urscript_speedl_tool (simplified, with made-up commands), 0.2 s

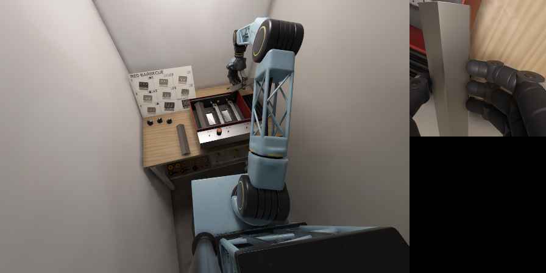R 233 638 883, 7 99 -13, -55 15 82, 49, tips 0 -79 175, 30 -7 164, 0 -7 164, -30 -7 165. Base. Camera 795, 0 84 54, 100 0 0

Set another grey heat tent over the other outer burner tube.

speedl(in_tool([0.152, -0.133, 0.023, -0.04, -0.21, -1.11]), a=5)
rq_move(198)
set_thumb([0.000, 0.000, 0.000])
set_index([0.000, 0.000, 0.000])
set_middle([0.000, 0.000, 0.000])
set_ring([0.000, 0.000, 0.000])
set_base([0.000, 0.000, 0.00])
